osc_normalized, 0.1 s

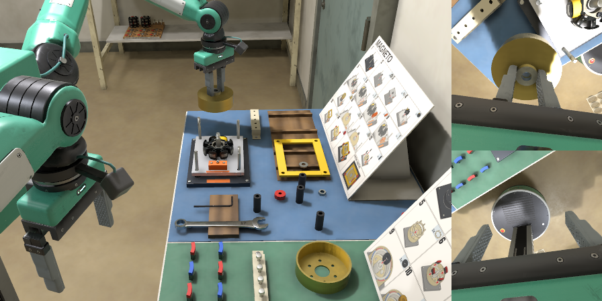R 403 -130 285, 0 0 -100, 0 -100 0, 110. L 321 627 141, 0 -1 -100, -46 -89 1, 29. Base. Camera 730 -471 731, -27 78 -57, 95 32 -2

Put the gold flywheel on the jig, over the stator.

[0.000, 0.000, 0.000, 0.000, 0.000, 0.000, -1.00, 0.059, -0.156, 0.012, 0.000, 0.000, 0.000, 0.99, 0.000, 0.000, 0.000]
